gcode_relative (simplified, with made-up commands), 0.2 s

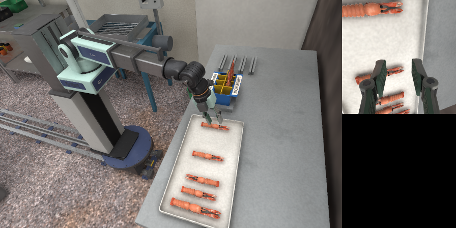R 798 -167 139, 35 -2 -94, 94 5 35, 36. Base. Camera 929 -712 799, -35 59 -73, 92 37 -15

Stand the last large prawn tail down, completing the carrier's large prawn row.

G91 G1 X8.6 Y-44.8 Z-6.9 A2.4 B7.4 C-13.2 S35.6
